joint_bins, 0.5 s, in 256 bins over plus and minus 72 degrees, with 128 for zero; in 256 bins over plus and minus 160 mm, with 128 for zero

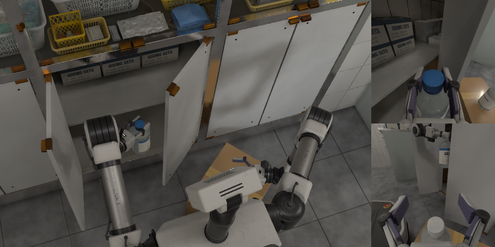R joints 92 43 114 75 -79 -24, 373 -240 541, 42 91 -6, 91 -42 2, 96. L joints 120 -2 111 -55 74 7, 612 62 687, 56 -80 -21, -82 -57 0, 35. Torso joints 367. Camera -277 282 2257, 46 -21 -86, -32 -95 6

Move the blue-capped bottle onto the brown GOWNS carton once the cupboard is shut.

133 89 136 155 119 126 255 122 119 155 135 151 104 67 128
